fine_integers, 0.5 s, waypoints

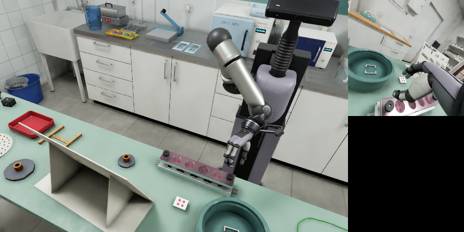R 481 -48 166, 40 11 -91, 76 -59 26, 44, tips 13 11 104, 20 68 105, 5 68 105, -9 34 55. Base. Camera 1072 -44 765, -74 -30 -61, -42 91 5
48114,-4767,16552,26555,13740,6324,4353,1276,1144,10439,1954,6753,10546,517,6761,10493,-857,3353,5543,0,0,0

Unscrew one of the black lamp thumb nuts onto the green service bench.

47735,-4931,14266,27130,14045,4162,3258,1278,1725,10389,1954,6503,10546,517,6511,10493,-856,3353,5549,4,3,3
